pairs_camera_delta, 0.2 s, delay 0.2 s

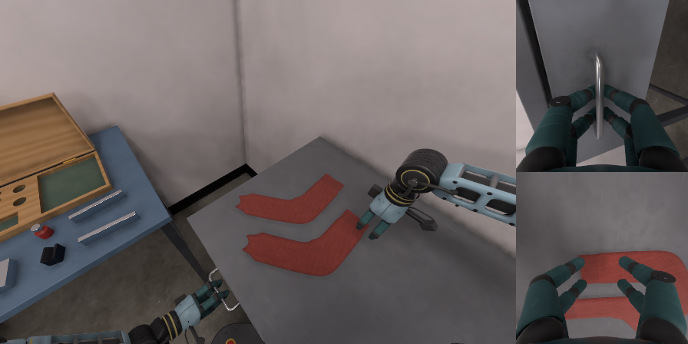R 315 143 553, 0 66 75, -76 49 -42, 45, tips 18 -31 131, 19 31 131, -19 31 131, -19 -31 131. L -113 359 611, 72 -22 65, -27 78 56, 0, tips 19 5 131, 19 -8 131, -19 -8 131, -19 5 131. Base. Head 0 49. Camera 801, 0 -66 -75

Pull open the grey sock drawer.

R: grip=+1 thumb thumb_x=+0 thumb_y=+0 thumb_z=+0 index index_x=+0 index_y=+0 index_z=+0 middle middle_x=+0 middle_y=+0 middle_z=+0 ring ring_x=+0 ring_y=+0 ring_z=+0 | L: position x=-26 y=+16 z=-15 rotation rx=+0.0 ry=+0.0 rz=+0.0 thumb thumb_x=+0 thumb_y=-5 thumb_z=-1 index index_x=+0 index_y=+6 index_z=-2 middle middle_x=+0 middle_y=+6 middle_z=-2 ring ring_x=+0 ring_y=-5 ring_z=-2 | base forward=+0 left=+0 turn_left=+0.0
